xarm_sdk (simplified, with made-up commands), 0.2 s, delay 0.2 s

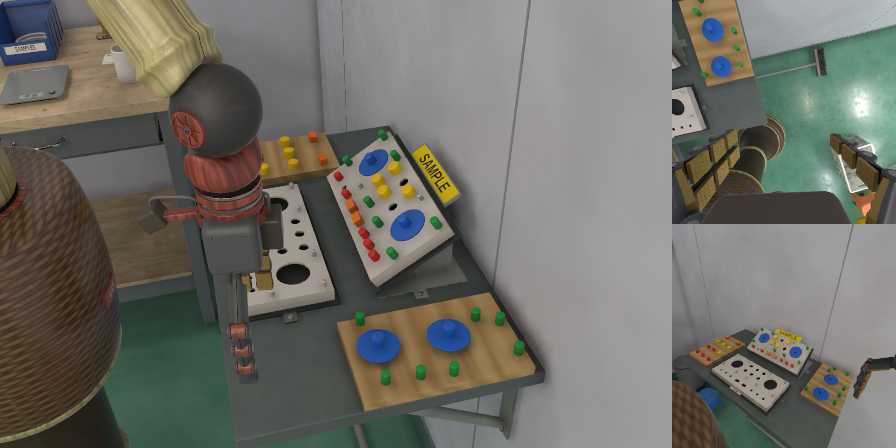R 459 -277 298, 0 0 -100, 0 -100 0, 132. Base. Camera 547 -825 848, 2 80 -60, 100 -6 -4
arm.set_servo_cartesian([459.5, -277.2, 297.8, -179.9, 0.1, 0.0])
arm.set_gripper_position(850)
base.move(0.0, 0.0, 0.0)

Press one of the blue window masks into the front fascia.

arm.set_servo_cartesian([503.0, -220.0, 308.6, -179.9, 0.3, 0.4])
arm.set_gripper_position(549)
